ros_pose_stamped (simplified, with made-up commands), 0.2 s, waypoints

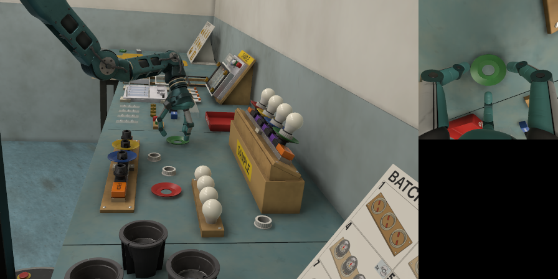R 463 293 836, 0 1 -100, -64 77 0, 79, tips 0 -48 152, 41 24 152, -41 24 152. Base. Camera 598 -1069 1318, -2 94 -34, 100 5 7
pose: {position: {x: 0.4634, y: 0.2926, z: 0.8360}, orientation: {x: -0.343, y: 0.939, z: 0.002, w: 0.001}}
gripper: {position: 0.0786}
thumb: {thumb_x: 0.0000, thumb_y: -0.0476, thumb_z: 0.1519}
index: {index_x: 0.0412, index_y: 0.0238, index_z: 0.1523}
middle: {middle_x: -0.0412, middle_y: 0.0238, middle_z: 0.1521}
base: {forward: 0.0000, left: 0.0000, turn_left: 0.000}

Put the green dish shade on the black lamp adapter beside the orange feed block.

pose: {position: {x: 0.4634, y: 0.2926, z: 0.8352}, orientation: {x: -0.343, y: 0.939, z: 0.002, w: 0.001}}
gripper: {position: 0.0788}
thumb: {thumb_x: 0.0000, thumb_y: -0.0472, thumb_z: 0.1520}
index: {index_x: 0.0414, index_y: 0.0236, index_z: 0.1523}
middle: {middle_x: -0.0410, middle_y: 0.0241, middle_z: 0.1522}
